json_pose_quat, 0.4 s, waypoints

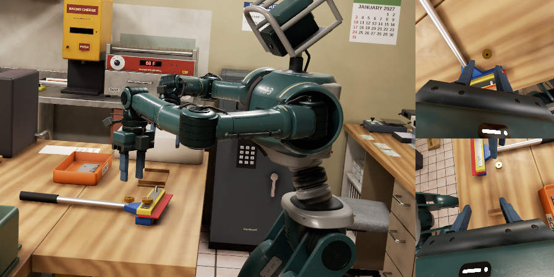R 371 -119 137, 10 65 -75, 99 -16 0, 64. L 472 65 79, 0 0 -100, -77 -64 0, 44. Base. Camera 565 1830 518, -16 -97 -18, -99 15 7
{"right": {"position": [0.371, -0.119, 0.137], "rotation": [0.230, -0.714, -0.604, -0.268], "gripper": 0.064}, "left": {"position": [0.472, 0.065, 0.079], "rotation": [0.002, -0.906, 0.424, 0.002], "gripper": 0.044}, "base": [0.000, 0.000, 0.000]}

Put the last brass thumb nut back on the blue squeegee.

{"right": {"position": [0.370, -0.119, 0.137], "rotation": [0.226, -0.718, -0.600, -0.271]}, "left": {"position": [0.475, 0.054, 0.051], "rotation": [-0.001, -0.998, 0.069, 0.000]}}
